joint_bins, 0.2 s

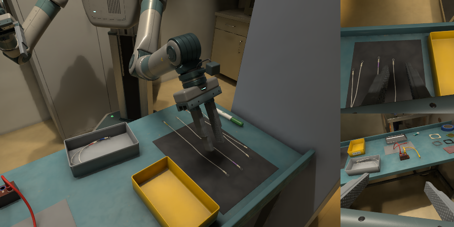R joints 34 27 -17 127 -130 82 21, 645 -125 226, 64 57 -51, 54 -81 -23, 128. L joints 51 3 35 81 144 92 11, 727 588 99, 30 43 -85, 83 -55 1, 38. Torso joints 697. Camera 1178 566 505, -79 -18 -58, -23 97 2

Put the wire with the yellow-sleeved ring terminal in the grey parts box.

128 128 128 128 128 128 128 255 129 131 140 115 130 114 115 76 127
